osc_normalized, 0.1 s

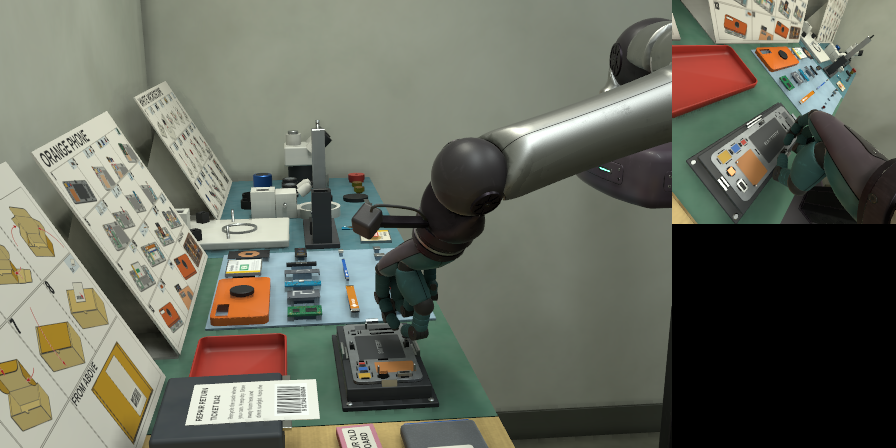R 471 297 44, -1 1 -100, 36 -93 -1, 6, tips 17 32 106, 18 62 108, 7 44 74, -10 40 66, -21 39 59. Base. Camera 589 1148 406, -5 -97 -25, -100 6 -2

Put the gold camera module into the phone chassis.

[-0.010, -0.116, 0.000, 0.002, -0.001, 0.203, 0.88, 0.000, 0.000, 0.000, 0.000, 0.000, 0.000, 0.000, 0.000, 0.000, 0.000, 0.000, 0.000, 0.000, 0.000, 0.000, 0.000, 0.000, 0.000]
